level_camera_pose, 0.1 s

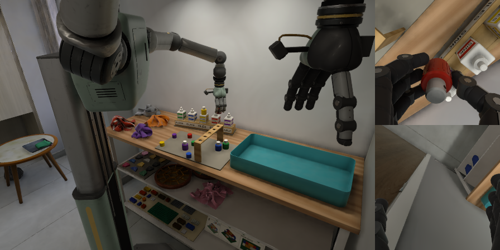R 227 159 370, 0 100 0, 0 0 100, 126, tips 0 -75 145, 23 74 147, 0 74 147, -23 74 147. L 174 489 1315, -1 100 -1, -15 0 99, 31, tips 0 24 145, 23 -19 146, 0 -24 147, -23 -19 146. Base. Camera 670, -2 41 91, 100 5 0
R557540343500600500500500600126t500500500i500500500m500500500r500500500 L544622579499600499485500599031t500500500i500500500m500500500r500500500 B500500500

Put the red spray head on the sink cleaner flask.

L542622589499600500470500595016t500490497i500503499m500508498r500503499
